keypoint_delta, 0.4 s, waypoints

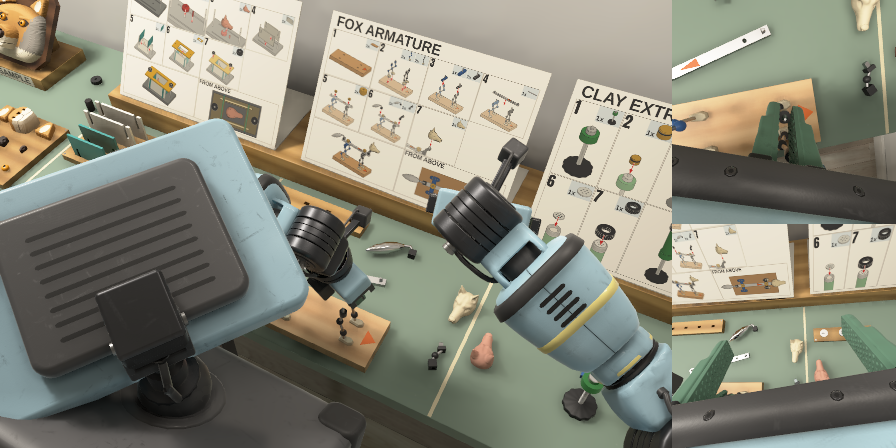R 185 672 590, 24 71 66, 94 0 -33, 110. L 6 880 604, 27 94 21, 62 0 -78, 11. Base. Camera 991, -2 76 65, 100 3 0

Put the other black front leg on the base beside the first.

R500500500 L501499501511501484489501512 B500500500
